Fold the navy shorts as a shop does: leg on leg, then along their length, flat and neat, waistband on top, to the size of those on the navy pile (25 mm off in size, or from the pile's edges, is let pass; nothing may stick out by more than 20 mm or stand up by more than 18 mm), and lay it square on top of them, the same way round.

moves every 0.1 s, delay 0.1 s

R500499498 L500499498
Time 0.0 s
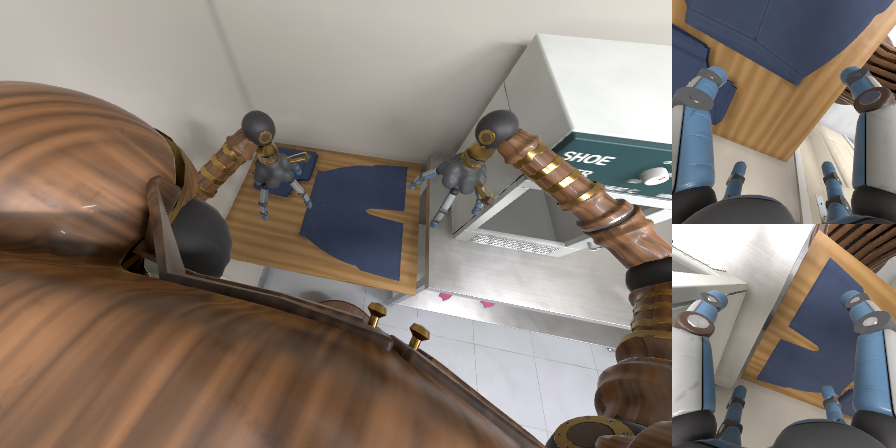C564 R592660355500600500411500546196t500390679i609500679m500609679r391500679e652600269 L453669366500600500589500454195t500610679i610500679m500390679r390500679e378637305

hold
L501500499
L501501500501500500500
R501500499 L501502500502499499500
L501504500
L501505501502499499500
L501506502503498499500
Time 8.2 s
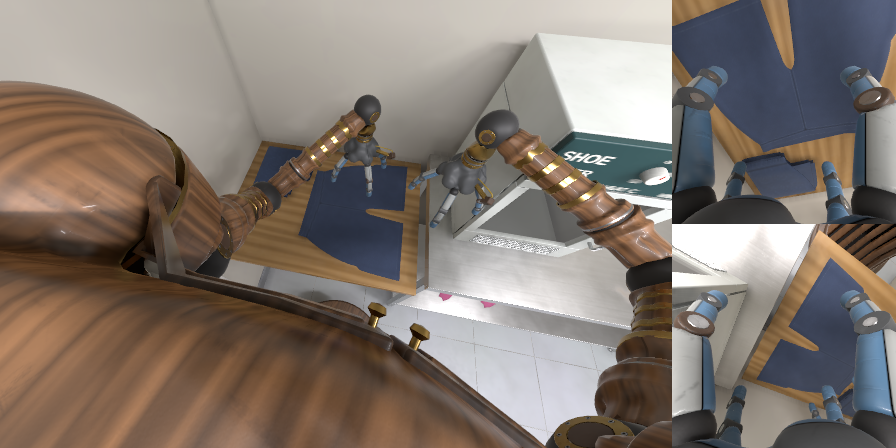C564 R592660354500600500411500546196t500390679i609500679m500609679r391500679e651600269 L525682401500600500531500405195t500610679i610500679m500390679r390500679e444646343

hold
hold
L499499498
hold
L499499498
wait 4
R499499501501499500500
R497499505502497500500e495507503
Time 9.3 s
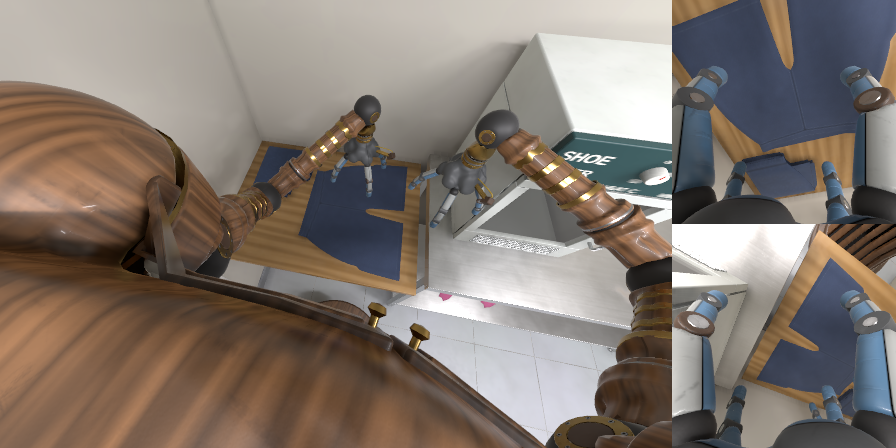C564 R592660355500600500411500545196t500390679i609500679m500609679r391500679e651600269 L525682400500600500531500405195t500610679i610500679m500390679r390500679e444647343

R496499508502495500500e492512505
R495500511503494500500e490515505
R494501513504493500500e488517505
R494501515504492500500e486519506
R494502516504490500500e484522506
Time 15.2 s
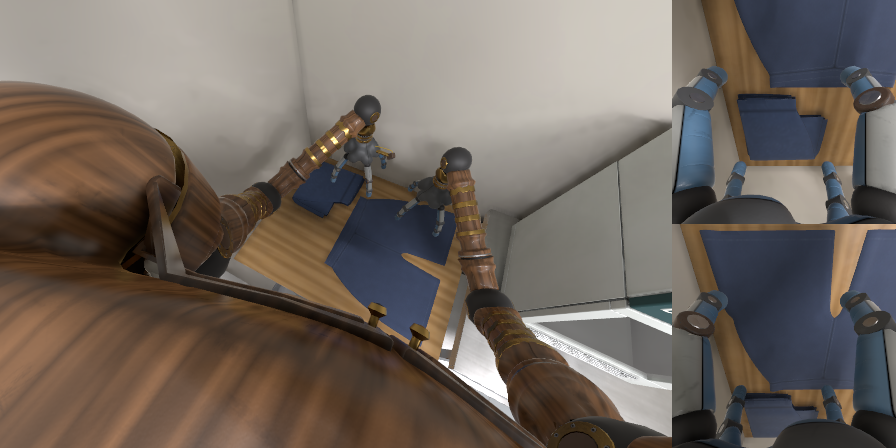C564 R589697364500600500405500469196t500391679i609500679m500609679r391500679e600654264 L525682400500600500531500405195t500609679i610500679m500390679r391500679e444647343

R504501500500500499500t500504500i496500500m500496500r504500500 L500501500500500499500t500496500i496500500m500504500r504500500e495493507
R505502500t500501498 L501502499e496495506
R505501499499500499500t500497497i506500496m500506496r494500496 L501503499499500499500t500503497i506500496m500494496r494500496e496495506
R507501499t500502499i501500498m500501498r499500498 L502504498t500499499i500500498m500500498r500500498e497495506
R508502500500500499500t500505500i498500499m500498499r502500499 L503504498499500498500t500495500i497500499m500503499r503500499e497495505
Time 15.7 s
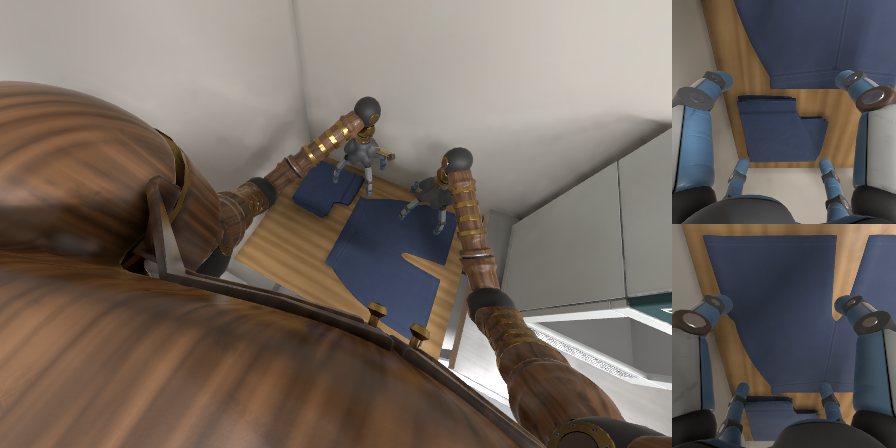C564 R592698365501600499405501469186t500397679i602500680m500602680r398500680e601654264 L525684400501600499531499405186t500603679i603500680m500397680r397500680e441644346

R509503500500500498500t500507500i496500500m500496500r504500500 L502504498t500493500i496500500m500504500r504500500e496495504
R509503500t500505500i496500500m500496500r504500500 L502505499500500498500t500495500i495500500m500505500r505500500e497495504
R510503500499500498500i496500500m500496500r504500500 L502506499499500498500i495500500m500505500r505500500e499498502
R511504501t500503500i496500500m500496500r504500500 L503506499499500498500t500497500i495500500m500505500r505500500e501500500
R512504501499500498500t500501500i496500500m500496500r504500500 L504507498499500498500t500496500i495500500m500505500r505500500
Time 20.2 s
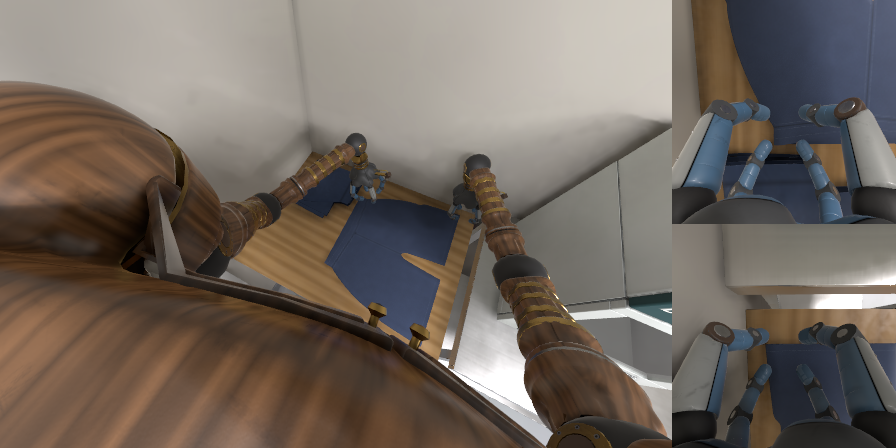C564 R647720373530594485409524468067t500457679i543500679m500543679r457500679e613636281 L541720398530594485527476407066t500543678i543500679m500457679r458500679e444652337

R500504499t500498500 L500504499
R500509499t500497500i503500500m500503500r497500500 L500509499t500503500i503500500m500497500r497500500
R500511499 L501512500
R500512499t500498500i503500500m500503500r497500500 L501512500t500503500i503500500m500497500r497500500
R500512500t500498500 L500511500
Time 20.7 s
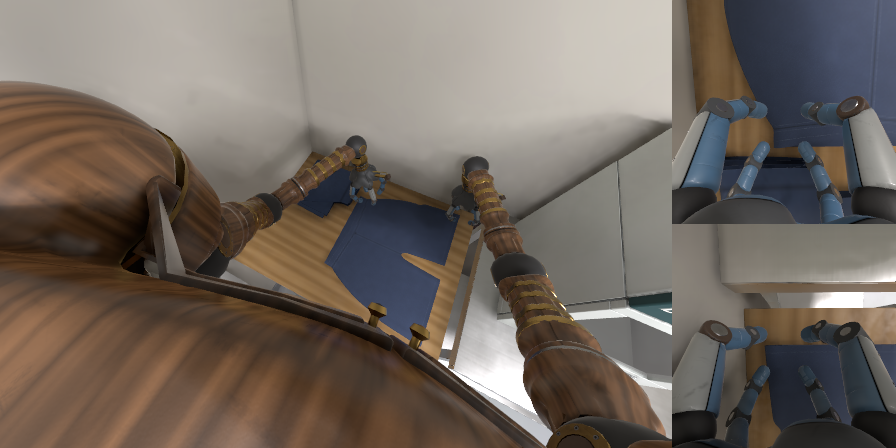C564 R647724373530594484409524468073t500453679i546500679m500546679r454500679e611636282 L541724399530594484526476407073t500546678i546500679m500454679r454500679e445652337

R500511500 L500511499
R501510499i501500500m500501500r499500500 L500511499
R501510499 L501511499
R500507499 L500508499
R499503499 L500504499
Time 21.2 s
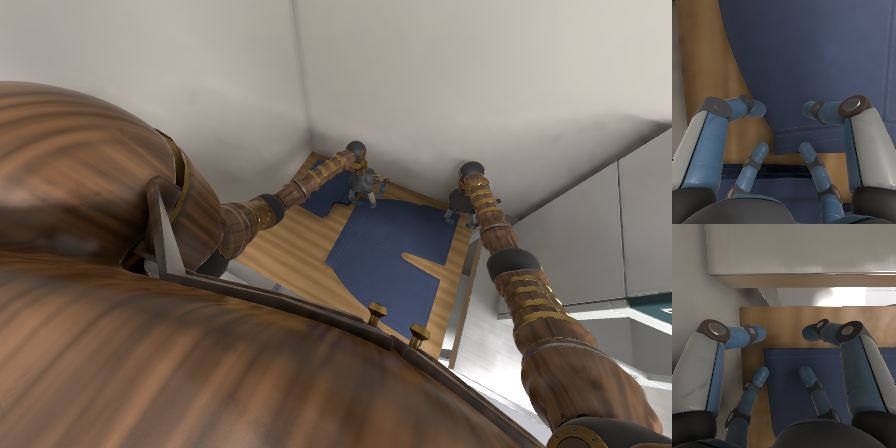C564 R647731374530594484408524468078t500452679i549500679m500549679r451500679e609634285 L542731399530594484527476407077t500548678i548500679m500452679r452500679e447652336

R500502498 L500502499
R500502498 L500502498
R500502498 L499502499
R499502499 L499502499
R499502499 L500502499
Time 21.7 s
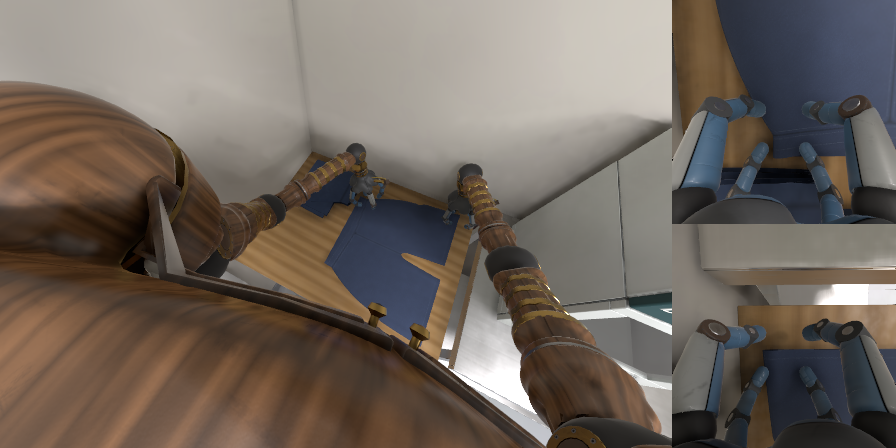C564 R647733374530594485409524468078t500452679i549500679m500549679r451500679e608634286 L542733399530594485527476407077t500548678i548500679m500452679r452500679e447652336

R499501498 L500502498
R500500498 L500501499
hold
hold
R500500498 L500501498
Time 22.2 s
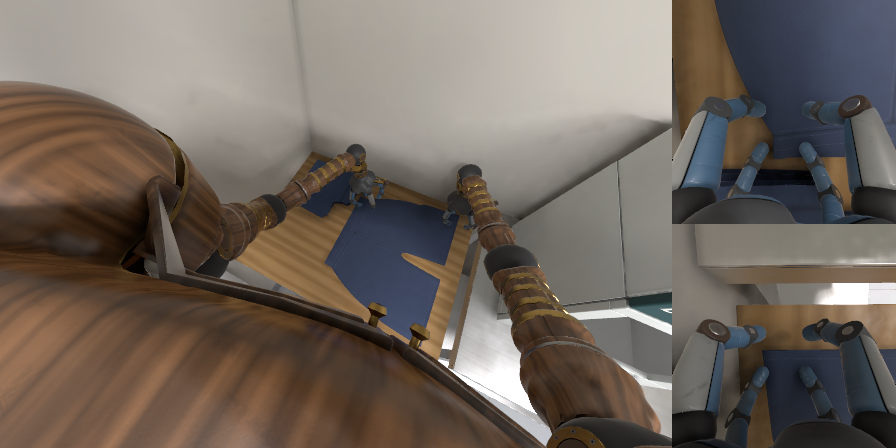C564 R647734374530594485408524468077t500452679i549500679m500548679r451500679e608634287 L542734399530594485527476407077t500548678i548500679m500452679r452500678e448652336

R500501498
R500502498 L500502499r499500501
R501502498m499501501 L500503499
R501503497
R501503497m498502501 L500503498500500499500r497499501
Lr497498502
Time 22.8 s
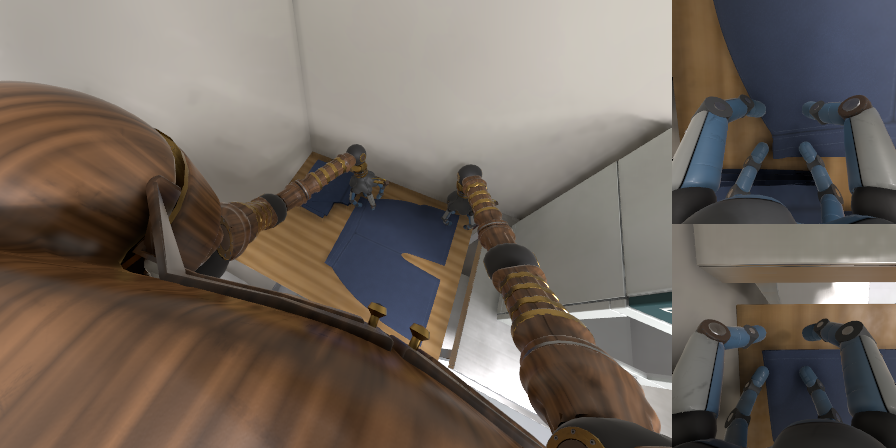C564 R648735374530594485408524468077t500452679i549500679m501548678r452500679e608634288 L542735399529594485527476407077t500548678i548500679m500452678r453501678e448652337

L501503498r496498502
Rm498503501 Lm499499501
Rr499501500 Lr495498502
Rt500502500i498500500m498500501r501501500 Lt500498501i498500501m499501501r498498502
R500503497t500504499i494500498m499496499r505500499 L500503498t500496499i494500498m500506498r504499499
R499503497t500502500i498500500m499499501r501500501 L499503498t500490497i484500495m500515495r515499496
R499503496t500503499i495500499m499496499r504500499 L499503498t500482493i474500490m500526490r525499491
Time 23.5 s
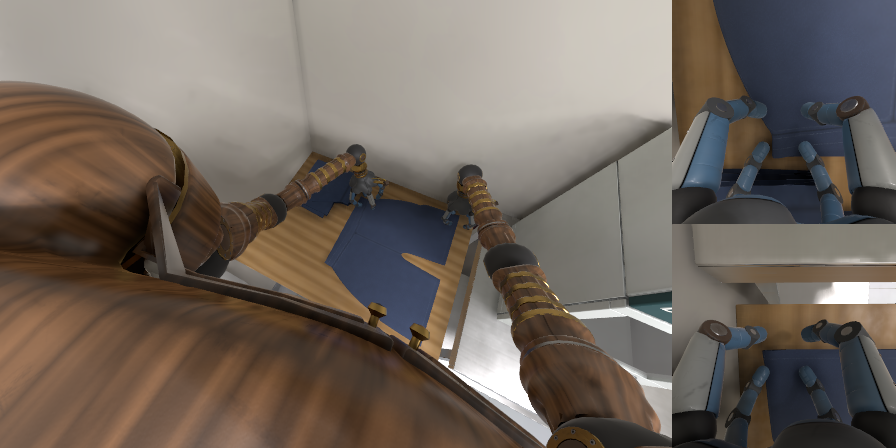C564 R647735374529594485408523468071t500454678i545500678m501545678r455499678e608634288 L541735399529594484527476407065t500543677i542500677m500458677r459501676e448652336

R498502496t500510497i486500496m499487497r513501496 L498502498t500484494i478500492m500522492r522499492
R498503496t500503501i498500501m499498502r502501501 L498500497t500506504i510500505m500491505r490499505
R498501496t500504499i493500498m499494499r507501499 L498499497t500508504i510500506m500490506r491500506e498497503
R498500496t500498502i504500503m499504503r496500503 L497499498t500509505i515500507m500486507r485500507
R498502497t500503499i496500499m499497499r503500499 L497500499t500500502i504500503m500496503r493500504
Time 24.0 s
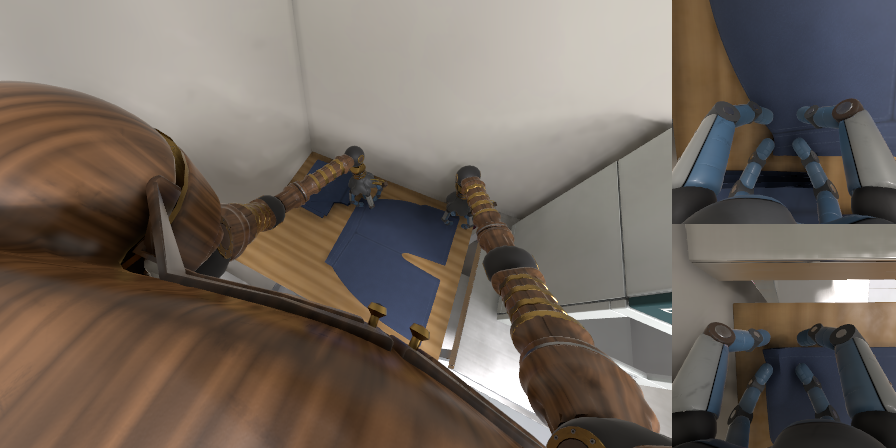C564 R646735373530594485408524468058t500460678i537500677m500537677r462500677e607635286 L540736399530594485526476407055t500539677i536500677m500465677r468500676e447653335

R497501498t500511496i485500494m500486495r514500494 L498500498t500498500i497500500m500502500r499499501
R497501497t500503501i498500501m500500502r501501502 L497501498t500491497i485500495m499512496r509499497
R498501497t500501500i497500500m500499500r502501500 L497502498t500485494i476500490m499522491r519499493
R498500497t500507498i490500497m500490497r510500497 L498501498t500486494i480500491m499520491r517499493
R497500497t500498501i503500502m500505503r495500503 L498499498t500486494i482500491m500519491r518500491
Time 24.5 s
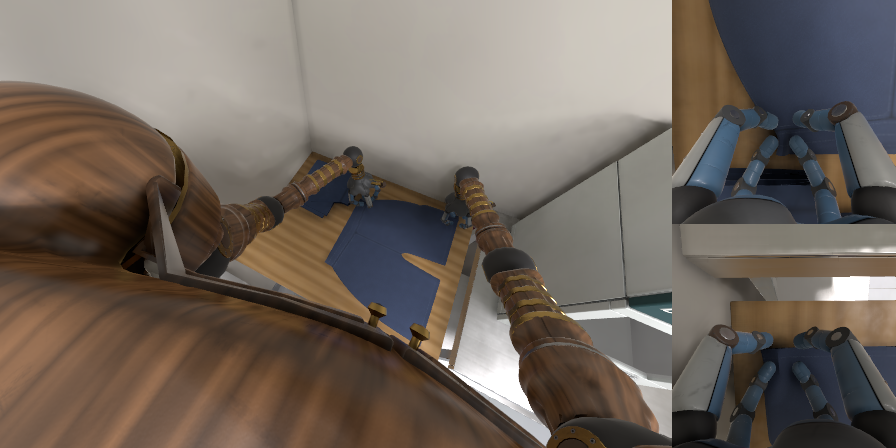C564 R645736373530594485409524468043t500467676i529500676m500529675r471500675e607636285 L539736398530594484526476407024t500525673i518500671m500482671r482500671e446653334

R497500497t500503500i496500499m500497500r504500500 L498499498t500507505i515500508m500485508r485500507
Rt500496503i506500504m500506504r494500504 L498500498t500510506i514500509m499487508r488499508
R497500497t500500501i500500501m500502501r499501501 L497500498t500510506i516500509m499484509r484499509
R497500497t500509497i487500495m500489496r511501496 Lt500503501i503500502m499497502r495500503
R497501497t500503500i499500501m499501502r500501502 L497501498t500495498i493500497m500507497r503500499
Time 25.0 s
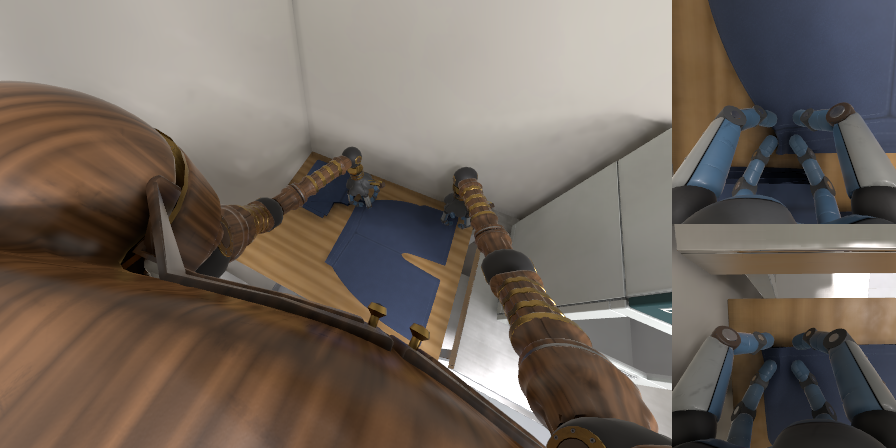C564 R644736372530594485409524468042t500467678i530500678m501528676r472499676e607637285 L538736398530594485526476407040t500532678i529500678m500472677r475500676e445654334

R498501498t500502501i502500502m499502503 L497501498t500486494i480500490m500519491r515500492
R498499498t500501500i499500500m500501501r500500501 L497501498t500485493i479500489m500521489r517499491
R497500497t500500501i501500501m500504503r496501503 L498500498t500483491i476500485m500524485r522499486
R497501497t500503501i498500501m500501503r500501502 L498500498t500510506i514500509m499488508r487499509
R498501497m499501503 L497500498t500510508m497484509r483498509
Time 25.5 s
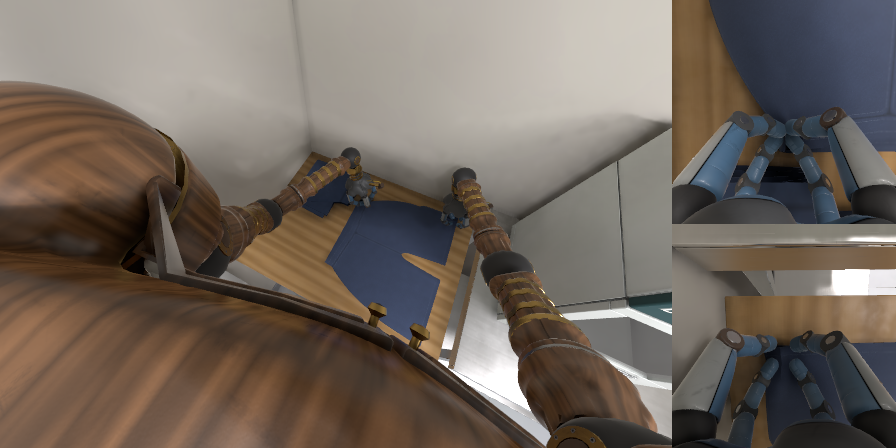C564 R643736372530594485409524468033t500472678i526500678m501524676r476499677e607637284 L537737397530594485526476407006t500514670i510501669m503489670r488503669e444654333

R497502497t500504500i497500501m499499502r501501502 L497500498i516499509r485498508
R497502497t500504498i494500497m499497499r504501499 L498500498t500499502r491499504
R497502497t500511494i484500491m499487493r514502493 L498501498t500498499i495500498m499503499r500499501
R498502497t500503501i498500501m499500502r501502502 L497502498t500490495i481500491m499516493r513499495
R498501497t500503499i495500498m500495498r505501498 L497502497t500486492i475500487m499522489r518499491
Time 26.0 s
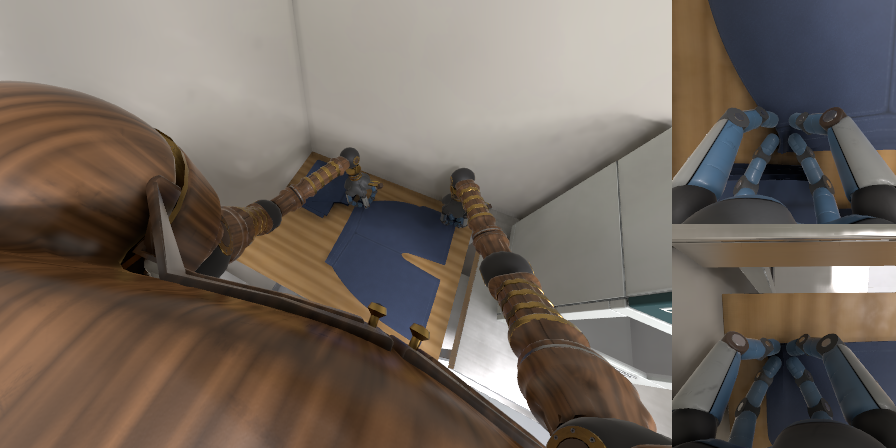C564 R642737372530594485409524468014t500482675i515500674m500515674r485499674e606638284 L536737397530594485526476407025t500523678i523500678m501478677r480501675e444655332

R497500497t500495503i507500505m500507504r494501504 L497501497t500482489i472500482m500527483r524499484
Rt500502501i500500502m500502503r498501503 Lt500482489i475500482m499527481r525498482
R498500497t500501502i501500503 L498499498t500486491
R498501497t500503501i498500501m500501503 L498499498
Rt500507496i488500494m500493496r508501496 Li476499482r525497483
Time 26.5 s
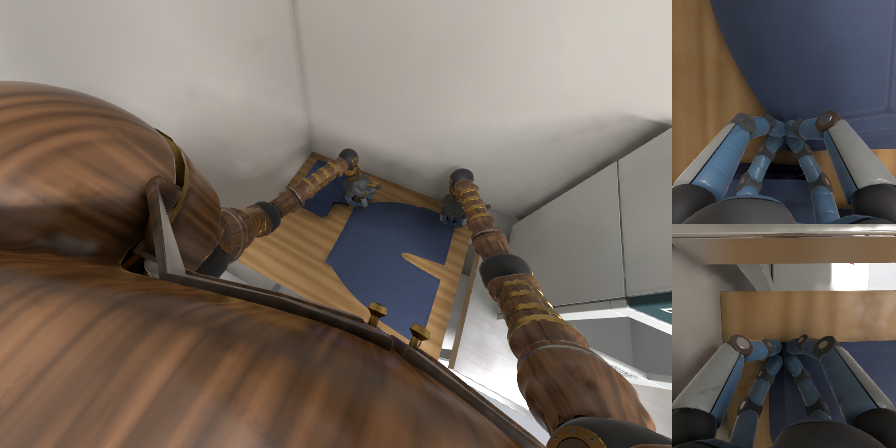C564 R641737371530594485409524468014t500481679i518500679m500515677r485499677e606639283 L535737397530594485526476407002t500511672i509501671m502489672r489503671e443655331

R499502497t500517490i474500484m500479487r522501486 Lm498525481
Rt500523484i466500475m499469477r532502476
Rt500522485i470500476m498469476r532502476 L499499499t500486491
Ri469500476m497469476
Lm498526481r525497482
Rr530503476 Li475499482
hold
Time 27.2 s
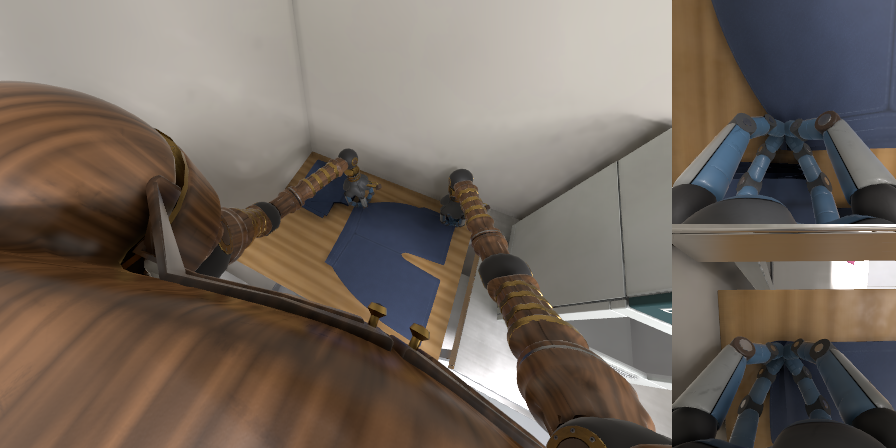C564 R640737371530594485409524468004t500487676i509500675m503511675r490497674e606639282 L534737396530594485526476407002t500511672i509501672m502489673r489503672e443656331

hold
Lt500485490i475499481
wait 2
R500495497 L499497498r526497481
R499491496 L499494497m498527480
R498489495 L499492497
R498487494 L498491496
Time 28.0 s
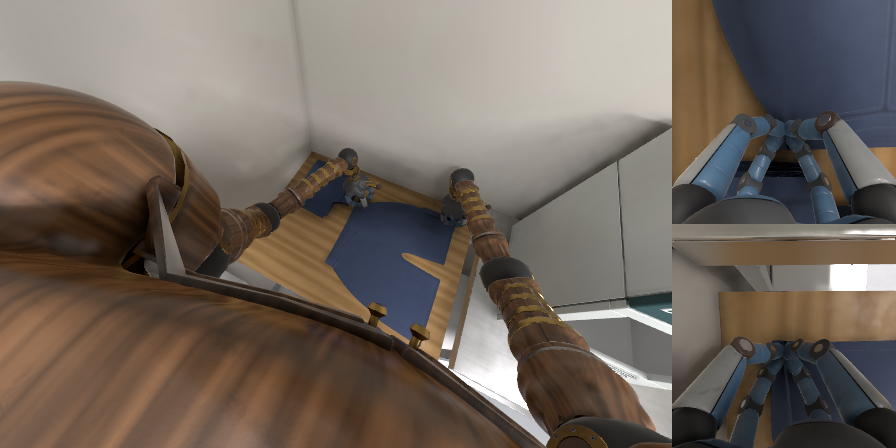C564 R640734370530594485409524468004t500487676i509500674m503511675r490497674e607640280 L534736396530594485527476407002t500511673i509501672m502489673r489503672e442656330

R497484492 L497489495
R496482491 L497489495
R496481491 L498489494
R496481491 L497489494
R496481490 L497487494
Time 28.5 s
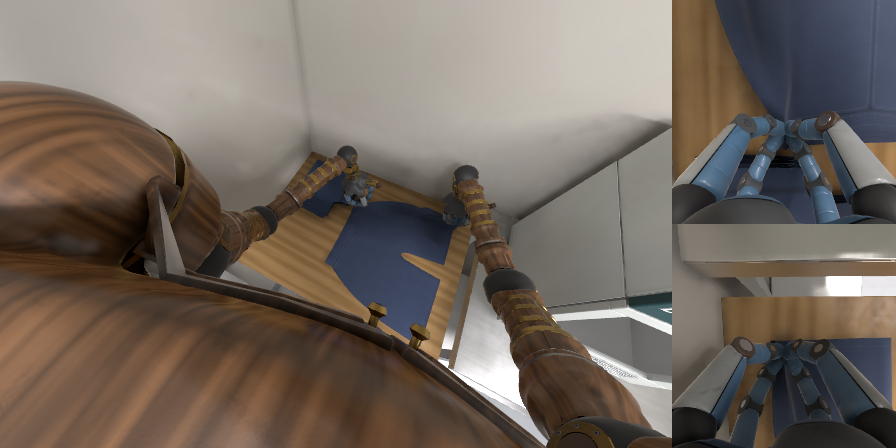C564 R638726366530594485409524468004t500487676i509500674m503511675r490497674e609644274 L533730394530594485526476407002t500511673i509501672m502489673r489503672e441657328

R496479490 L497486493
R495479489 L496487493i474499481e496499502
R494480489e506499496 L496487493e495498502
R495481490e506498497 L497488494
R497482491 L497490494
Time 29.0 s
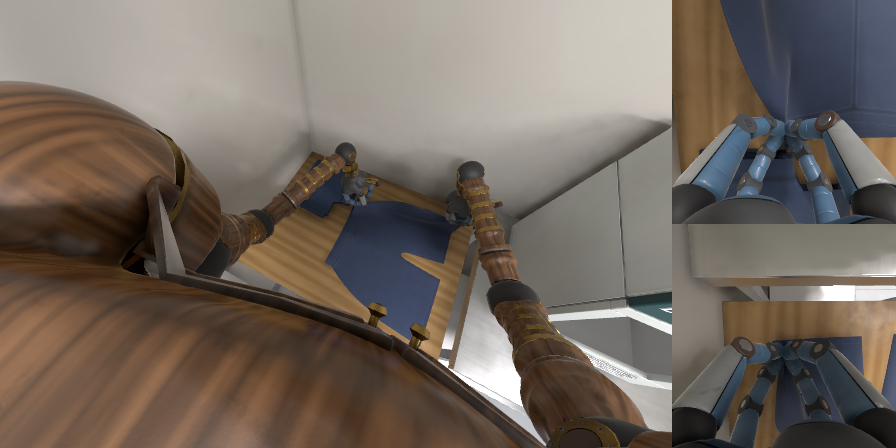C564 R635714361531594485409525468004t500487676i509500674m503511675r490497674e612647266 L531723391531594485527476407002t500511673i509501672m502489673r488503672e438658325

R496486491 L497491494
R497488492 L498492495
R497492494 L498495496
R498495497 L499497497
R499497498
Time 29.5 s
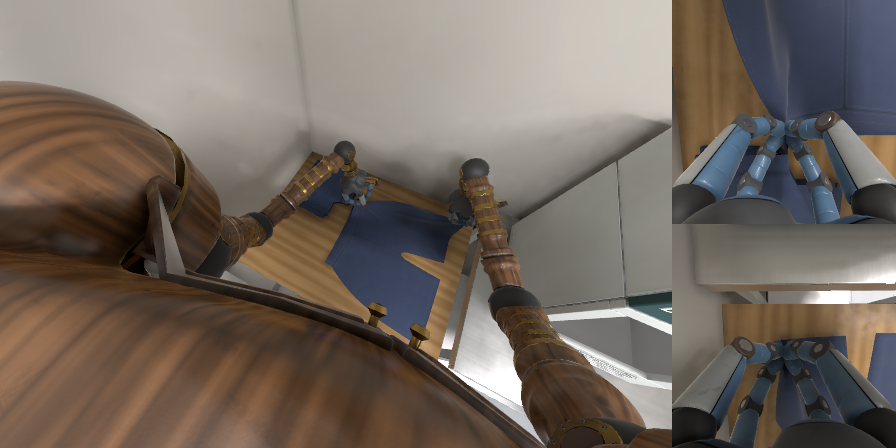C564 R634709358530594485409524468004t500487676i509500674m503511675r490497674e612648264 L530720389530594485527476407002t500511673i509501672m502489673r488503672e437659324

hold
L499499499
hold
hold
hold
hold
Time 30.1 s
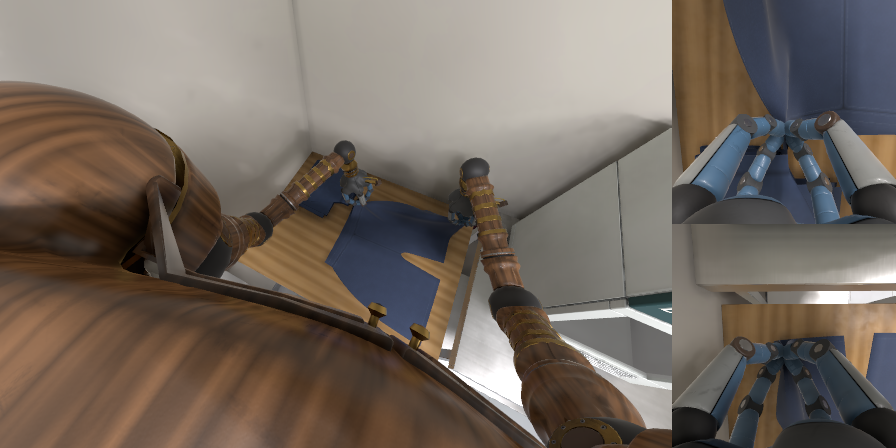C564 R634708358530594485409524468004t500487676i509499674m503511675r490497675e612648264 L530720389530594484526476407002t500511673i509501672m502489673r488503672e437659324

hold
hold
hold
hold
hold
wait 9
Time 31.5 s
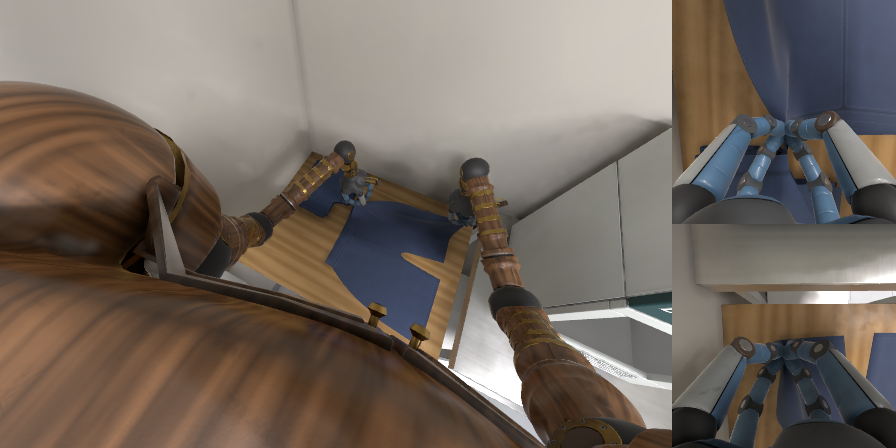C564 R634708358530594485409524468004t500487676i509500674m503511675r490497675e612648264 L530720389530594484526476407002t500511673i509501672m502489673r488503672e437659324

hold
hold
hold
hold
hold
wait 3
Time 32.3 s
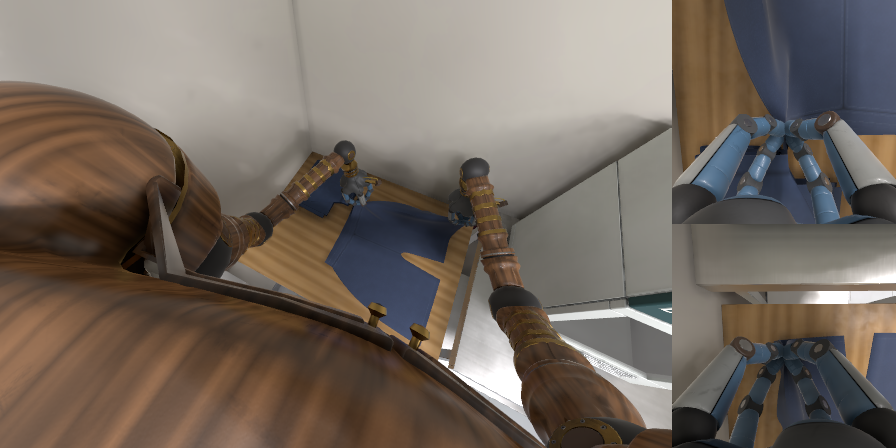C564 R634708358530594485409524468004t500487676i509499674m503511675r490497675e612648264 L530720389530594484526476407002t500511673i509501672m502489673r488503672e437659324

hold
hold
hold
hold
hold
